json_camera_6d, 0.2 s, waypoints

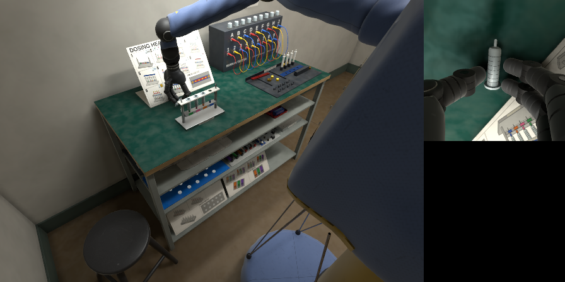R -173 -221 1187, 4 68 73, -92 -27 30, 21, tips 0 -23 177, 15 21 178, -15 21 178. Base. Camera 1474, -1 -73 -68
{"arm": {"position": [-0.173, -0.221, 1.187], "rotation": [-0.400, 0.686, -0.608, -0.916, -0.267, 0.300], "gripper": 0.021, "thumb": [0.000, -0.023, 0.177], "index": [0.015, 0.021, 0.178], "middle": [-0.015, 0.021, 0.178]}, "base": [0.000, 0.000, 0.000]}

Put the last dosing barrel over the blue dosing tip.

{"arm": {"position": [-0.173, -0.220, 1.187], "rotation": [-0.399, 0.687, -0.608, -0.916, -0.266, 0.301], "gripper": 0.013, "thumb": [0.000, -0.018, 0.177], "index": [0.015, 0.016, 0.178], "middle": [-0.015, 0.016, 0.178]}, "base": [0.000, 0.000, 0.000]}
